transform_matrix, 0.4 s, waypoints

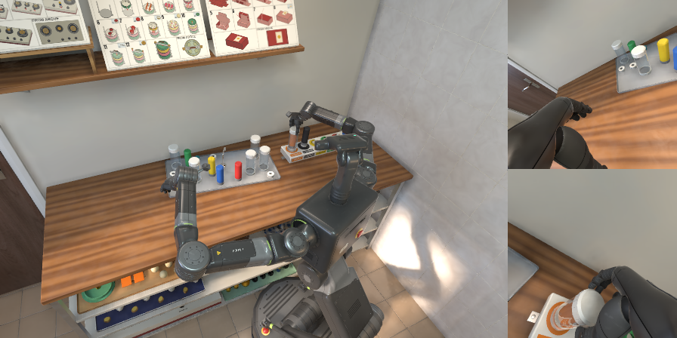R 587 -502 1011, -1 0 -100, 87 -50 -1, 62, tips 15 8 124, 24 85 125, 6 86 125, -10 40 65, -21 39 58. L 511 339 1109, 0 0 -100, -100 0 0, 96, tips 15 12 123, 21 -106 124, 4 -106 125, -13 -107 122, -28 -104 102. Base. Camera -293 749 2064, 51 -53 -68, -70 -72 4
right matrix: 0.499 0.866 -0.013 0.587 0.867 -0.499 0.002 -0.502 -0.005 -0.012 -1.000 1.011; gripper: 0.062; thumb: 0.015 0.008 0.124; index: 0.024 0.085 0.125; middle: 0.006 0.086 0.125; ring: -0.010 0.040 0.065; little: -0.021 0.039 0.058
left matrix: 0.000 -1.000 -0.002 0.511 -1.000 0.000 0.001 0.339 -0.001 0.002 -1.000 1.109; gripper: 0.096; thumb: 0.015 0.012 0.123; index: 0.021 -0.106 0.124; middle: 0.004 -0.106 0.125; ring: -0.013 -0.107 0.122; little: -0.028 -0.104 0.102
base: 0.000 0.000 0.000

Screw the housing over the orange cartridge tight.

right matrix: -0.178 0.984 -0.004 0.587 0.984 0.178 0.003 -0.503 0.003 -0.004 -1.000 1.012; thumb: 0.015 0.009 0.124; index: 0.024 0.086 0.125; ring: -0.010 0.040 0.066; little: -0.021 0.039 0.059
left matrix: 0.001 -1.000 -0.002 0.510 -1.000 -0.001 0.001 0.340 -0.001 0.002 -1.000 1.108
